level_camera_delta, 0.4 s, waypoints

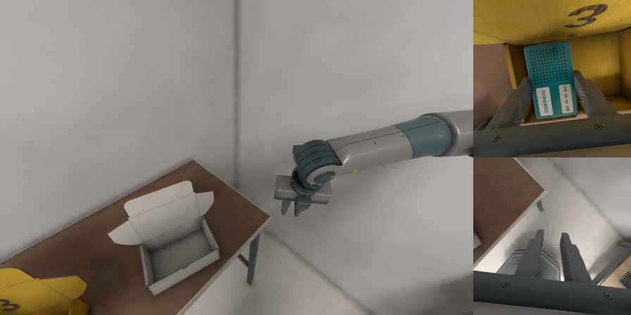R 167 479 350, 4 97 26, 99 0 -13, 28. L -583 611 49, -4 99 15, 96 0 27, 70. Base. Camera 706, 0 61 79, 100 0 0

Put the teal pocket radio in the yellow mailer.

R500500500500500500500 L500568501500500500495 B500500500
